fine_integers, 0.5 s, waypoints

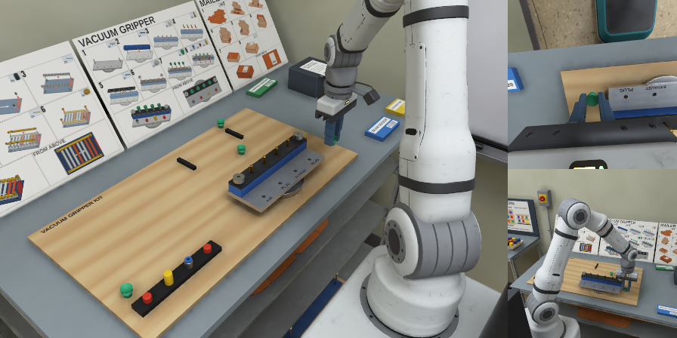R 399 -297 77, 0 0 -100, 1 100 0, 20. Base. Camera -35 549 680, 50 -62 -60, -78 -63 1
39925,-29742,7697,-79,-31413,26,2014,0,0,0

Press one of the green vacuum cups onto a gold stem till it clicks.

45623,-22526,12279,-65,-31398,-2,0,5,0,0
